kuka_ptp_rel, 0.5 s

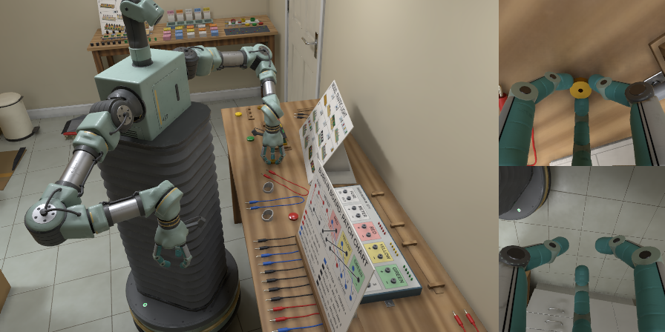R joints 16 75 -30 131 105 -111 157, 302 -384 107, -2 -2 -100, 29 -96 1, 35, tips 0 -25 147, 22 13 147, -22 13 147. L joints 72 62 -109 118 -138 75 153, 359 318 15, 0 0 -100, -35 94 0, 21, tips 0 17 147, 17 -10 147, -17 -10 147. Torso joints 432. Base. Camera 838 -1031 1016, -33 74 -58, 93 37 -4

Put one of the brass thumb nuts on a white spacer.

R: GRIP(35.1)
L: PTP_REL {A1 0.57, A2 0.29, A3 0.06, A4 0.69, A5 0.13, A6 0.65, A7 -0.11}
L: GRIP(4.7)
L: SET_thumb({thumb_x 0.0, thumb_y -5.9, thumb_z -3.2})
L: SET_index({index_x -6.5, index_y 3.7, index_z -3.0})
L: SET_middle({middle_x 6.8, middle_y 4.2, middle_z -3.9})
